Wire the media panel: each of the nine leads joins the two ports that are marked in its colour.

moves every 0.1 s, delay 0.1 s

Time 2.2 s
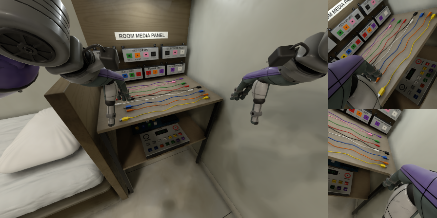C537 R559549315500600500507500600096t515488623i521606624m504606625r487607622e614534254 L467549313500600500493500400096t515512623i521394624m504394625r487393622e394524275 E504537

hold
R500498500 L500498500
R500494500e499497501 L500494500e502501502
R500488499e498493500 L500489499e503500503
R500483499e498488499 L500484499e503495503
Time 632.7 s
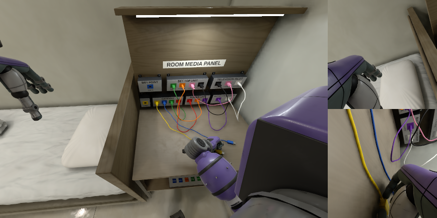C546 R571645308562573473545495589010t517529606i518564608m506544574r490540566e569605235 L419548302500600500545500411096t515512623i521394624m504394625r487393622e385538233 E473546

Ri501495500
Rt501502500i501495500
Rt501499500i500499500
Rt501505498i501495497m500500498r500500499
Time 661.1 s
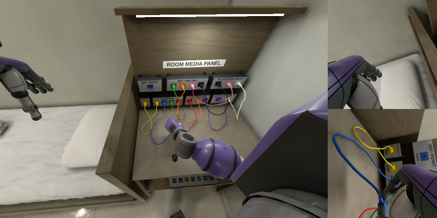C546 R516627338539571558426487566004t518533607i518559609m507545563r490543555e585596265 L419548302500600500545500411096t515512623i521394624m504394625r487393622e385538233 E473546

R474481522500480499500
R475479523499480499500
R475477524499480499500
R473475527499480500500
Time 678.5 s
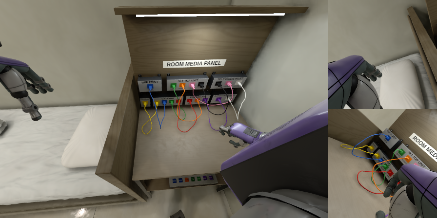C546 R570614312488593533435467569017t517524606i517569608m506543574r490540566e617542220 L419548302500600500545500411096t515512623i521394624m504394625r487393622e385538233 E473546

R498495504503501503500e499503499
R498494506504502503500e499503499
R499494507505502503500e499503499
R499494507505503503500e498505498
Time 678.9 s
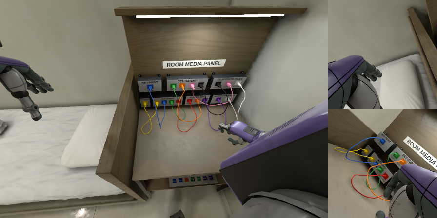C546 R569611315485591539438461568017t517524606i517569608m506543574r490540566e616543220 L419548302500600500545500411096t515512623i521394624m504394625r487393622e385538233 E473546

R500493508505504503500e498505498
R502494509505504503500e499504498
R504495509505505503500e498506498
R506496509504506502500e498506497
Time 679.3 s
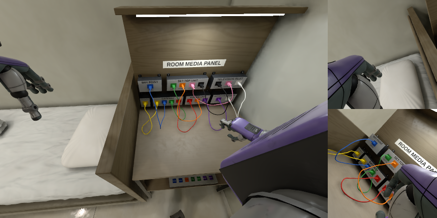C546 R570609318484587546444453569017t517524606i517569608m506543574r490540566e616545219 L419548302500600500545500411096t515512623i521394624m504394625r487393622e385538233 E473546

R507497508504507501500e498505498
R508499508503508501500
R509502506501508500500
R509504505500507500500
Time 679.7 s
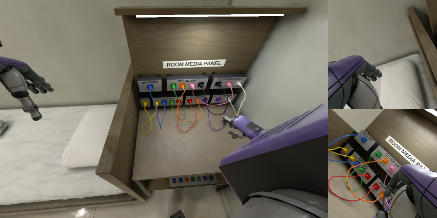C546 R573608322488585551452450572017t517524606i517569608m506543574r490540566e615548218 L419548302500600500545500411096t515512623i521394624m504394625r487393622e385538233 E473546

R509506503498507500500
R508508501497507500500e498505498
R506510498495505499500e497507497
R504512496494504499500e496509496
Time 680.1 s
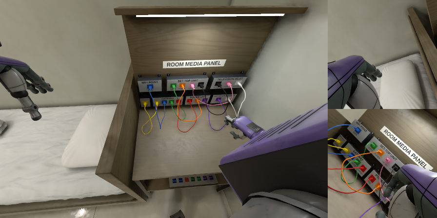C546 R576611322492587549459452578017t517524606i517569608m506543574r490540566e615548218 L419548302500600500545500411096t515512623i521394624m504394625r487393622e385538232 E473546

R502514494493502500500e496509497
R499515492492500500500e497507498
R495512492493499501500e499504499
R492510491493497502500e498505499
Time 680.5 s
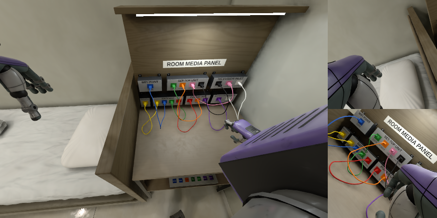C546 R577616319493591540460460583017t517524606i517569608m506543574r490540566e613552216 L419548302500600500545500411096t515512623i521394624m504394625r487393622e385538233 E473546

R490510490493496503500e497507499
R487509490494495504500e497507498
R485504491496494505500e497506499
R484504490496493506500e498505501
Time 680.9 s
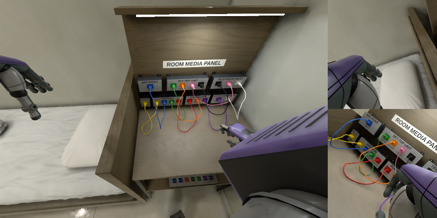C546 R572620315487594532457465584017t517524606i517569608m506543574r490540566e612555216 L419548302500600500545500411096t515512623i521394624m504394625r487393622e385538233 E473546

R483501491497492506500e499503501
R483498493499492506500e498504501
R484498494500493507500e498506499
R485494496501494507500e498505499
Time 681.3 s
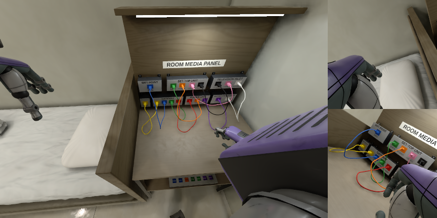C546 R564620312474593527451463579017t517524606i517569608m506543574r490540566e611557216 L419548302500600500545500411096t515512623i521394624m504394625r487393622e385538233 E473546

R486494496502494507500e498505501
R487494496502494506500e499503500
R488493498503495506500e499503499
R490493499503496505500e498504498
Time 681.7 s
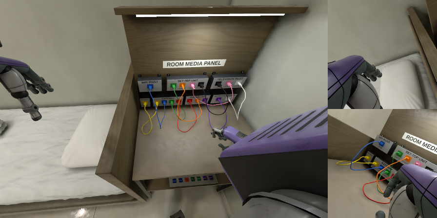C546 R559617310465590527449458575017t517524606i517569608m506543574r490540566e611558215 L419548302500600500545500411096t515512623i521394624m504394625r487393622e385538232 E473546

R492494499502497504500e498504499
R494495499502498503500e498503499
R496497499501499503500e500500499
R497498500501499502500
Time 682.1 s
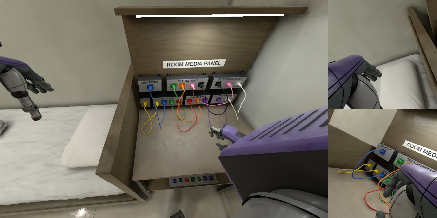C546 R555615310459587528448452571017t517524606i517569608m506543574r490540566e610559215 L419548302500600500545500411096t515512623i521394624m504394625r487393622e385538233 E473546

hold
hold
hold
hold
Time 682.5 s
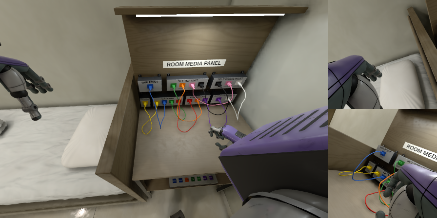C546 R555615310458586529448451570017t517524606i517569608m506543574r490540566e610559215 L419548302500600500545500411096t515512623i521394624m504394625r487393622e385538233 E473546

hold
hold
hold
hold
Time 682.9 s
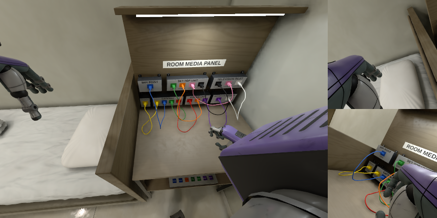C546 R555615310458586529448451570017t517524606i517569608m506543574r490540566e610559215 L419548302500600500545500411096t515512623i521394624m504394625r487393622e385538233 E473546

hold
hold
hold
hold
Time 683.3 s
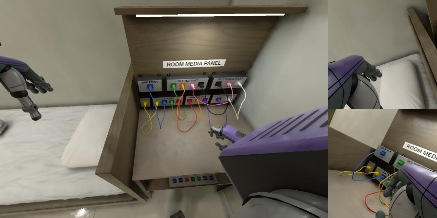C546 R555615310458586529448451570017t517524606i517569608m506543574r490540566e610559215 L419548302500600500545500411096t515512623i521394624m504394625r487393622e385538233 E473546

done
